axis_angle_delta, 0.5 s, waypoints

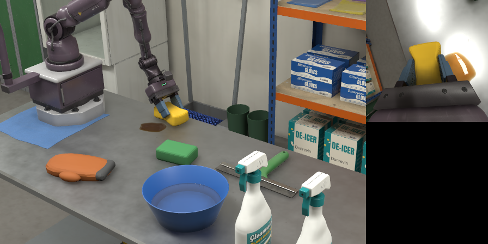R 350 139 42, 63 -12 -77, -19 -98 0, 48. Camera 1571 -1219 926, -58 67 -45, 77 64 -5

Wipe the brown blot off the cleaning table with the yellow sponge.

position: -0.9 -4.3 -1.4; rotation: -0.33 -0.94 0.03 0.1; gripper: 4.6
